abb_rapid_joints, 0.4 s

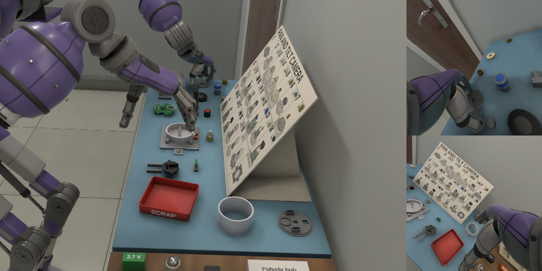R joints 95 56 -40 118 69 -89 29, 518 -207 223, 0 0 -100, 94 34 0, 96, tips 15 -12 123, 21 106 124, 4 106 125, -13 107 122. L joints 125 65 -122 106 46 -75 116, 506 402 -2, 0 0 -100, -50 -87 0, 27, tips 16 -18 107, 16 -76 108, 6 -44 68, -10 -41 60. Torso joints 353. Base. Camera 697 -851 633, -12 83 -55, 98 17 6
T_ROB_R: MoveAbsJ [94.8,56.3,-39.5,117.7,69.1,-88.9,29.1], vmax, fine, tool0;
T_ROB_R: g_MoveTo 96.0;
T_ROB_R: Set_thumb [15.0,-12.1,123.0];
T_ROB_R: Set_index [21.1,105.8,124.2];
T_ROB_R: Set_middle [3.9,106.4,125.3];
T_ROB_R: Set_ring [-12.5,106.8,121.6];
T_ROB_L: MoveAbsJ [125.4,65.3,-121.8,105.8,45.6,-74.9,116.1], vmax, fine, tool0;
T_ROB_L: g_MoveTo 27.2;
T_ROB_L: Set_thumb [16.3,-17.8,106.7];
T_ROB_L: Set_index [16.3,-76.4,107.9];
T_ROB_L: Set_middle [6.3,-43.6,68.2];
T_ROB_L: Set_ring [-9.9,-41.2,60.2];
Set_torso [352.8];
Set_base [0.0,0.0,0.0];

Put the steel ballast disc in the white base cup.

T_ROB_R: Set_thumb [14.9,-12.0,123.1];
T_ROB_R: Set_index [21.1,105.6,124.3];
T_ROB_R: Set_middle [3.9,106.3,125.3];
T_ROB_R: Set_ring [-12.6,106.7,121.6];
T_ROB_L: MoveAbsJ [126.9,66.3,-120.7,106.9,46.6,-76.5,114.4], vmax, fine, tool0;
T_ROB_L: g_MoveTo 12.1;
T_ROB_L: Set_thumb [16.3,-26.9,104.9];
T_ROB_L: Set_index [17.3,-66.2,104.9];
T_ROB_L: Set_middle [6.3,-44.6,65.5];
T_ROB_L: Set_ring [-9.9,-42.5,57.7];
